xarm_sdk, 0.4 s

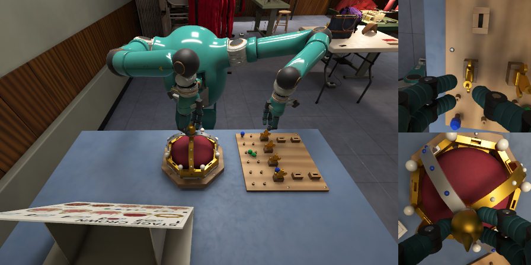R 533 67 993, 0 1 -100, -90 43 0, 24, tips 0 -20 145, 12 21 146, -12 20 146. L 381 378 903, -11 -1 -99, 99 10 -11, 15, tips 0 16 145, 12 -16 146, -12 -16 146. Base. Camera 988 157 1421, -71 -10 -70, -12 99 -2
right.set_servo_cartesian([533.1, 67.2, 992.9, -180.0, 0.5, -115.4])
right.set_gripper_position(160)
right.move_thumb(0.0, -20.3, 145.4)
right.move_index(11.5, 20.6, 146.4)
right.move_middle(-11.5, 20.4, 146.5)
left.set_servo_cartesian([381.2, 378.3, 903.2, -173.4, -0.3, 95.9])
left.set_gripper_position(102)
left.move_thumb(0.0, 16.4, 145.0)
left.move_index(11.5, -15.7, 146.4)
left.move_middle(-11.5, -16.0, 146.4)
base.move(0.0, 0.0, 0.0)

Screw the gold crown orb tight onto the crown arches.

right.set_servo_cartesian([531.3, 66.1, 991.8, -180.4, 0.2, -156.3])
right.set_gripper_position(59)
right.move_thumb(0.0, -10.0, 142.2)
right.move_index(11.5, 13.0, 144.5)
right.move_middle(-11.5, 12.8, 144.6)
left.set_servo_cartesian([381.3, 378.3, 903.2, -173.4, -0.3, 95.9])
left.set_gripper_position(106)
left.move_thumb(0.0, 16.6, 145.1)
left.move_index(11.5, -15.7, 146.3)
left.move_middle(-11.5, -16.6, 146.4)
